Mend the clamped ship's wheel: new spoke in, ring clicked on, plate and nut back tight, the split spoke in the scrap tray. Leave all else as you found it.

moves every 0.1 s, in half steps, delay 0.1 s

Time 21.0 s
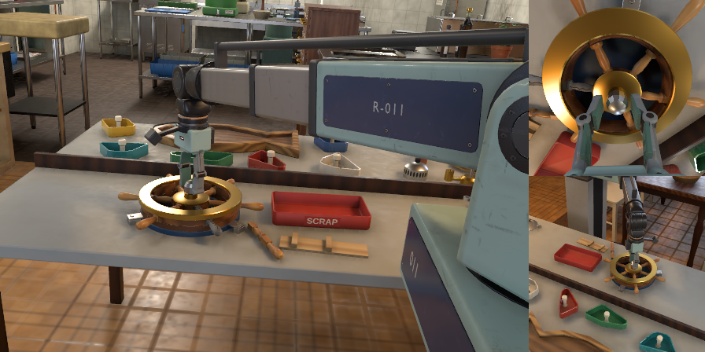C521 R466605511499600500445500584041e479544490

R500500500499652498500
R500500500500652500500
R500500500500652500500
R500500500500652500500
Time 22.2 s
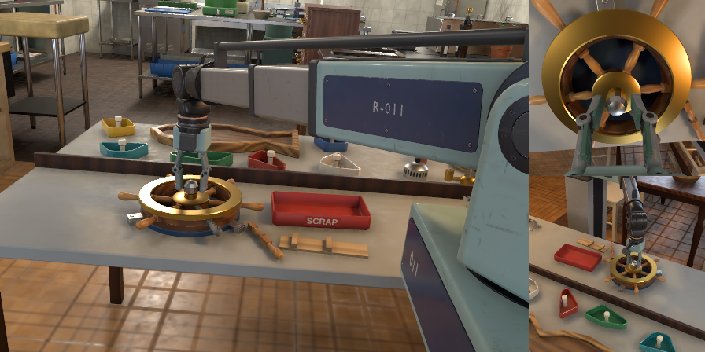C521 R466605511500600500598500479041e479544490

R500500500500652500500
R500500500500652500500
R500500500500652500500
R500500500500652500500
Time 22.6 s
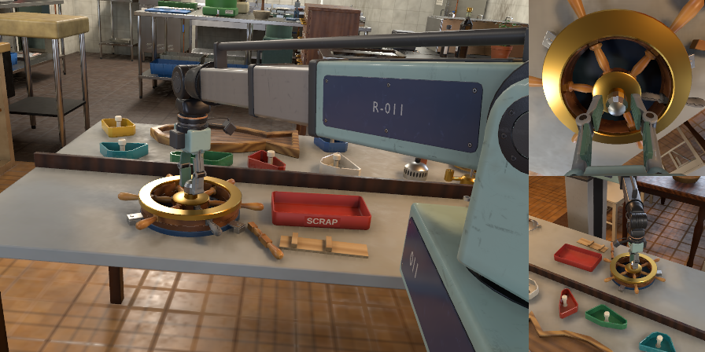C521 R466605511500600500554500416041e479544490

R500500500500634500500
R500500500500606500500
R500500500500570500500
hold
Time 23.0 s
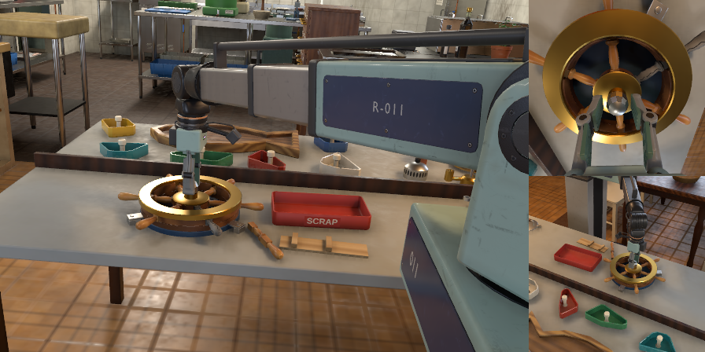C521 R466605511500600500485500401041e479544490

hold
hold
R500500500500502500474
hold
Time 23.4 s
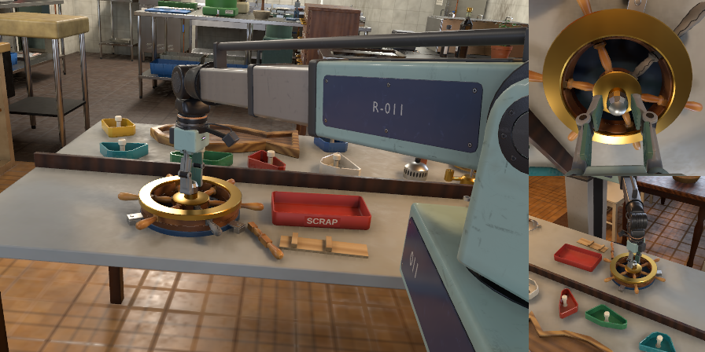C521 R466605511500600500469500405041e479544490

hold
hold
R500500500500476500500
R500500500500434500500
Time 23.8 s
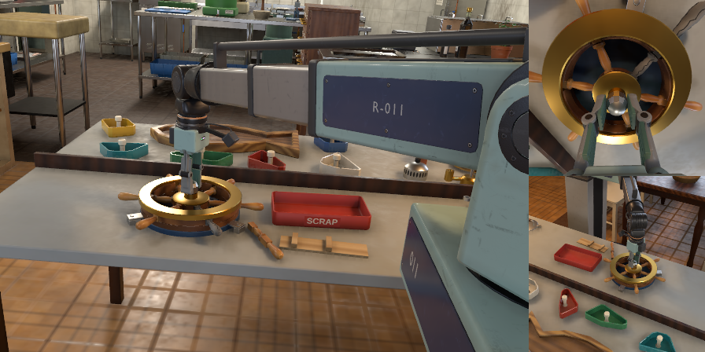C521 R466605511500600500468500405030e478544490

R500500500500390500500
R500500500500364500500
R500500500500352500500
R500500500500348500500
